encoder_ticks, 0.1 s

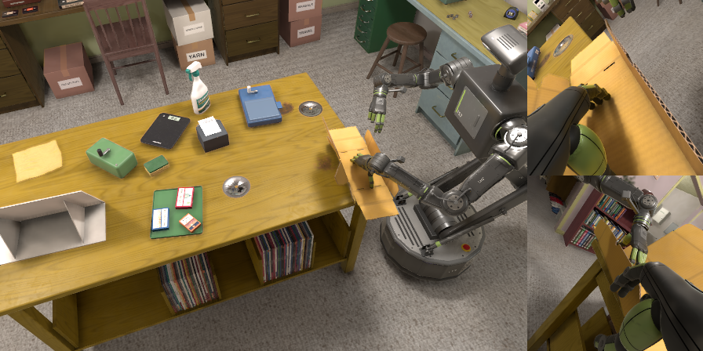R joints -16 45 17 123 98 -68 -54, 337 -236 797, 19 37 -91, 38 83 41, 62, tips 15 8 125, 23 85 125, 6 85 125, -10 40 66, -21 39 60. L joints 58 22 -61 82 84 -71 -42, 480 -2 767, -1 -2 -100, 1 100 -2, 96, tips 15 25 115, 21 -117 117, 4 -120 117, -13 -119 114, -28 -115 94. Torso joints 313. Base. Camera 1103 1046 2125, -11 -64 -76, -98 20 -3
1863,2560,2239,3443,3164,1271,1431,62,15,8,125,23,85,125,6,85,125,-10,40,66,-21,39,60,2711,2294,1349,2982,3004,1242,1567,96,15,25,115,21,-117,117,4,-120,117,-13,-119,114,-28,-115,94,313,0,0,2048

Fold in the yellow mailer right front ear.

1865,2561,2239,3443,3164,1271,1432,62,15,8,125,24,85,125,6,85,125,-10,40,66,-21,39,60,2709,2292,1342,2977,2999,1236,1570,96,15,23,116,21,-117,117,3,-115,120,-13,-120,114,-28,-116,94,312,0,0,2048
